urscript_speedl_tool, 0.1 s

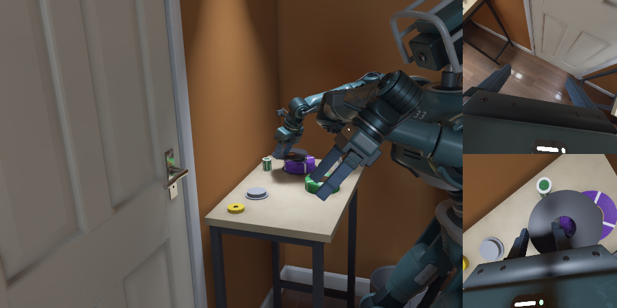R 154 620 1791, -29 91 28, 71 1 70, 46. L 139 348 828, -66 74 -6, 7 14 99, 110. Base. Camera 719, -2 32 95, 100 6 0

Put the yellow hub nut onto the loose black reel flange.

speedl(in_tool([0.040, 0.185, 0.026, -0.12, -0.01, 0.31]), a=5) # right
rq_move(171) # right
speedl(in_tool([0.000, 0.000, 0.000, 0.00, 0.00, 0.00]), a=5) # left
rq_move(0) # left
set_base([0.000, 0.000, 0.00])
